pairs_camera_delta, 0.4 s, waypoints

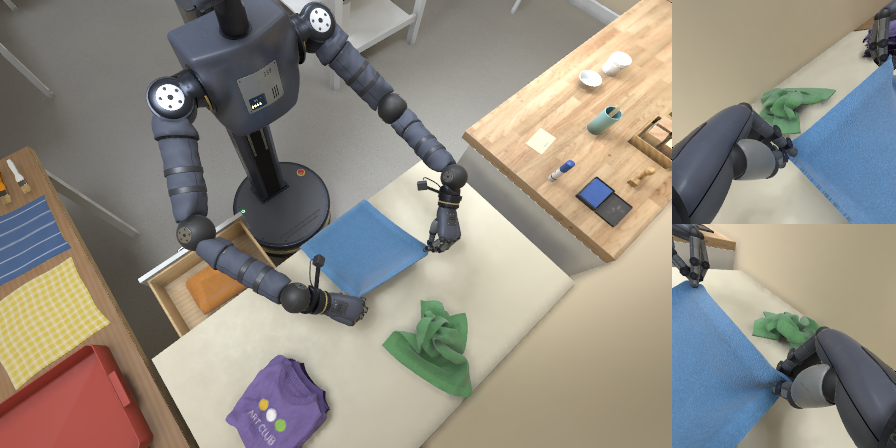R 65 221 920, 34 15 93, 89 26 -36, 0, tips 14 39 125, 21 53 126, 4 50 127, -12 47 122, -28 49 110. L 282 70 981, -30 63 72, -19 -78 60, 0, tips 13 -54 121, 23 -52 126, 3 -46 124, -13 -47 122, -28 -49 110. Base. Camera 1839, 2 -38 -92

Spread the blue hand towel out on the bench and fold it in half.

R: position x=+0 y=+0 z=+0 rotation rx=+0.3 ry=-0.4 rz=-0.7 thumb thumb_x=+5 thumb_y=+39 thumb_z=-21 index index_x=-2 index_y=-21 index_z=-9 middle middle_x=+1 middle_y=-13 middle_z=-7 ring ring_x=+0 ring_y=+1 ring_z=+0 little little_x=+0 little_y=+1 little_z=+0 | L: position x=+1 y=+0 z=+0 rotation rx=+0.0 ry=+0.0 rz=-0.1 thumb thumb_x=+7 thumb_y=-25 thumb_z=-16 index index_x=-4 index_y=+22 index_z=-11 middle middle_x=+2 middle_y=+7 middle_z=-4 ring ring_x=+0 ring_y=+0 ring_z=+0 little little_x=+0 little_y=-1 little_z=+0 | base forward=+40 left=+0 turn_left=+0.0
